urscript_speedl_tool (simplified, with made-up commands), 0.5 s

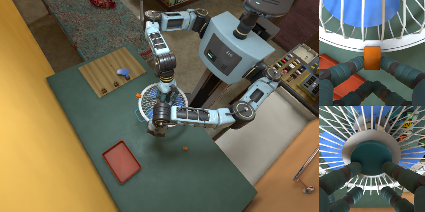R 120 684 372, 18 95 -25, 81 0 59, 25, tips 18 -20 131, 19 21 131, -19 20 131, -19 -20 131. L 68 746 223, 0 100 0, 97 0 -25, 12, tips 18 15 129, 19 -14 130, -19 -3 130, -19 6 130. Base. Camera 971, 10 89 43, 99 -11 0

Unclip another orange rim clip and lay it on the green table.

right: speedl(in_tool([0.000, 0.000, 0.000, 0.00, 0.00, 0.00]), a=5)
right: rq_move(197)
right: set_thumb([0.000, 0.000, 0.000])
right: set_index([0.000, -0.003, -0.002])
right: set_middle([0.000, 0.000, 0.000])
right: set_ring([0.000, 0.000, 0.000])
left: speedl(in_tool([0.001, 0.000, -0.029, 0.00, 0.00, 0.00]), a=5)
left: rq_move(255)
left: set_thumb([0.000, 0.000, 0.003])
left: set_index([0.000, 0.000, 0.000])
left: set_middle([0.000, 0.000, 0.000])
left: set_ring([0.000, 0.000, 0.000])
set_base([0.000, 0.000, 0.000])
